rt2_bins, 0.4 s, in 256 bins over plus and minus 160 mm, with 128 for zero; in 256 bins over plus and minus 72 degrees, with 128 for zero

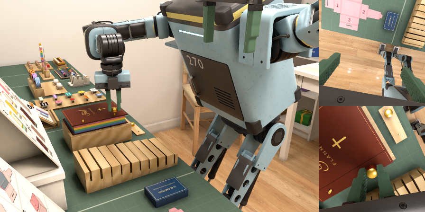R 417 -78 125, 0 -1 -100, -94 33 0, 19. L 330 353 402, 0 0 -100, 0 -100 0, 110. Base. Camera 738 810 506, -45 -81 -38, -87 49 0

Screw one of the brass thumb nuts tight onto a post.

0 128 128 122 128 128 128 255 128 128 128 128 128 128 0 128 128 128
